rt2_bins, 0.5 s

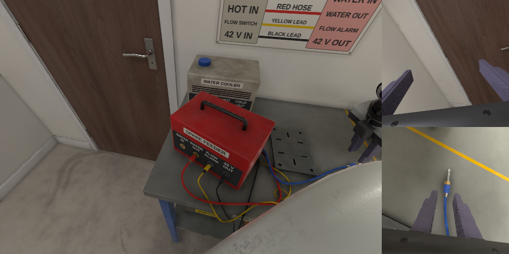R 159 -640 926, -13 -32 -94, -92 39 -1, 30. L 423 291 1395, 98 -13 -15, -17 -93 -31, 128. Base. Head -29 46. Camera 140 -39 1362, 61 -34 -72, -48 -87 0

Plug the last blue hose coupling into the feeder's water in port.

0 124 126 117 128 129 124 196 128 128 128 128 128 128 0 128 128 128 128 128
